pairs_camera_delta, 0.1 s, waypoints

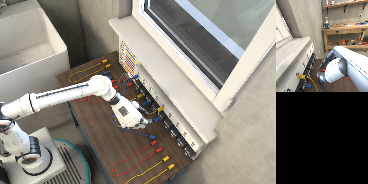R 45 122 1158, 54 23 81, 39 78 -49, 2, tips 21 49 177, 22 84 178, 9 62 106, -14 57 93, -30 56 85. Base. Camera 1248, 7 -55 -83

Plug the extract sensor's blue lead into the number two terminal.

position x=-5 y=+14 z=+1 rotation rx=-0.3 ry=+2.1 rz=+3.4 grip=-2 thumb thumb_x=+0 thumb_y=+3 thumb_z=+0 index index_x=+1 index_y=-3 index_z=+0 middle middle_x=+0 middle_y=+0 middle_z=+0 ring ring_x=+0 ring_y=+1 ring_z=+0 little little_x=+0 little_y=+0 little_z=-1 | base forward=+0 left=+0 turn_left=+0.0
